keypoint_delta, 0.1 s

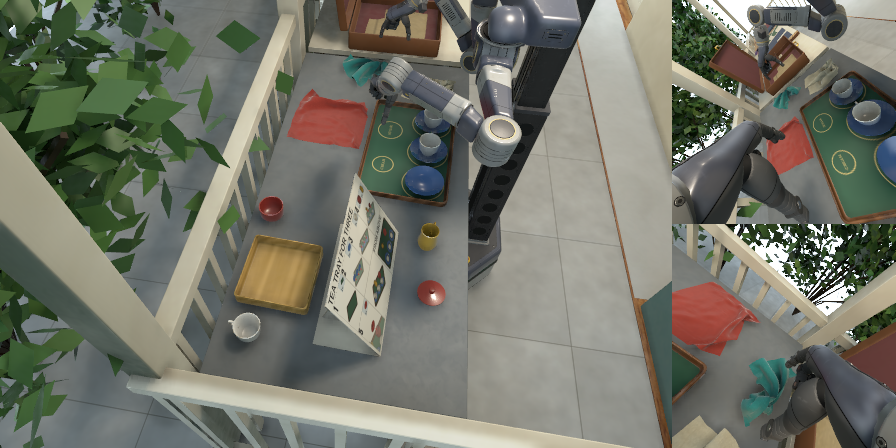R 223 1048 1607, 0 100 0, -99 0 17, 62, tips 15 -6 124, 15 99 125, 6 44 74, -10 40 66, -21 39 60. L 144 955 1098, -14 99 2, -6 2 -100, 96, tips 15 12 123, 23 -103 125, 7 -106 126, -10 -41 66, -21 -39 60. Base. Camera 1270, 0 82 57, 100 0 0

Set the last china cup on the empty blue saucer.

R500500500495501501504501499i500499500m500500499r500500499l499500499 L457483489523500494490502494t500500500i500498499m500501500r500500500l500500500 B500500500
